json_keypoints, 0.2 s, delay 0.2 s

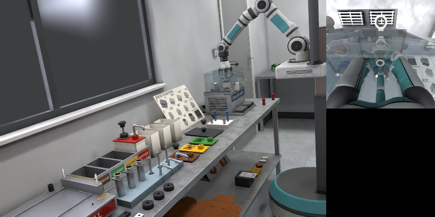R 586 -9 258, 0 -3 -100, 81 58 -2, 14, tips 0 -14 146, 13 -4 146, 8 12 146, -10 13 146, -15 -5 147. Base. Camera -328 2183 616, 56 -80 -21, -83 -54 -14
{"arm": {"points": [586.7, -6.0, 377.8, 572.3, -19.1, 258.1, 600.3, 0.9, 257.6], "thumb": [0.0, -14.4, 146.2], "index": [12.9, -4.3, 145.8], "middle": [8.0, 12.3, 145.9], "ring": [-9.6, 13.4, 146.1], "little": [-15.0, -4.7, 146.6]}, "base": [0.0, 0.0, 0.000]}

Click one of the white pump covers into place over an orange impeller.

{"arm": {"points": [586.4, -4.9, 352.4, 571.3, -19.1, 232.8, 600.9, 2.1, 232.1], "thumb": [-1.0, 10.6, 128.3], "index": [-16.1, 7.8, 122.8], "middle": [-8.2, -16.6, 120.9], "ring": [7.0, -18.2, 118.1], "little": [19.0, 7.3, 116.5]}, "base": [0.0, -0.1, 0.000]}
